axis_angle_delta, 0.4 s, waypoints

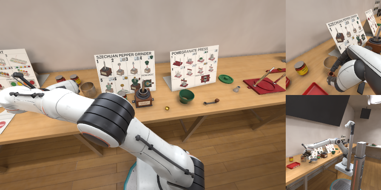R 506 607 936, 53 36 -76, 57 -82 0, 5, tips 22 48 176, 23 84 177, 9 64 89, -15 61 80, -31 59 72. Base. Head -1 48. Camera 19 158 1426, 67 -1 -74, -2 -100 0

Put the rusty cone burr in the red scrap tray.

position: -0.2 9.6 -3.1; rotation: 0.14 -0.02 0.99 7.1; gripper: 0.0; thumb: 0.3 2.3 -0.8; index: 0.3 -1.9 -0.7; middle: 0.0 0.0 0.0; ring: 0.0 0.0 0.0; little: 0.1 0.0 0.0
base: 0.0 0.0 0.0
